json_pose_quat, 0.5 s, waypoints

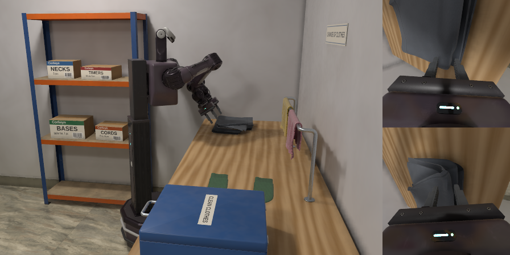R 423 -23 79, 48 -29 -83, -70 44 -56, 37. L 529 144 80, 48 -29 -83, -70 44 -56, 37. Base. Camera -587 -2209 674, 35 90 -26, 93 -36 0
{"right": {"position": [0.423, -0.023, 0.079], "rotation": [0.143, -0.464, 0.836, -0.255], "gripper": 0.037}, "left": {"position": [0.529, 0.144, 0.080], "rotation": [0.145, -0.462, 0.837, -0.255], "gripper": 0.037}, "base": [0.000, 0.000, 0.000]}

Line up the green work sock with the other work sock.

{"right": {"position": [0.410, -0.015, 0.112], "rotation": [0.103, -0.474, 0.855, -0.182], "gripper": 0.043}, "left": {"position": [0.515, 0.152, 0.112], "rotation": [0.105, -0.472, 0.856, -0.181], "gripper": 0.042}}
